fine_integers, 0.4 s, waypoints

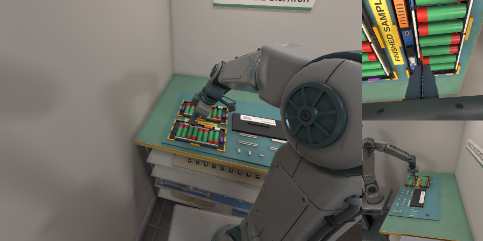R 440 199 76, 1 39 -92, -100 8 2, 2. Base. Camera 3 165 515, 69 13 -72, 18 -98 0
44030,19853,7600,-19204,20796,4080,170,0,0,0

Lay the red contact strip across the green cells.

44851,23467,6663,-19244,20838,4036,39,2,2,0
